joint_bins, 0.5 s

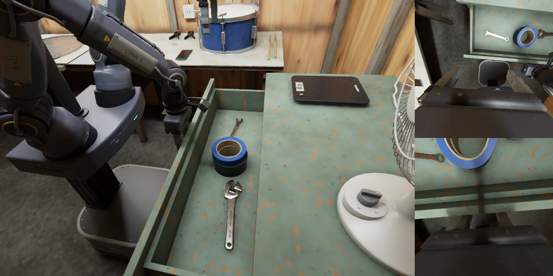R joints -23 41 -1 107 -26 43 43, 418 -66 107, -1 0 -100, 0 -100 0, 53. L joints -15 20 0 74 -19 91 16, 473 195 379, 0 0 -100, 0 -100 0, 110. Torso joints 432. Camera 650 -550 581, -22 71 -67, 97 22 -9

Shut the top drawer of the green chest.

142 158 129 63 126 142 105 122 128 128 128 128 128 128 128 255 129
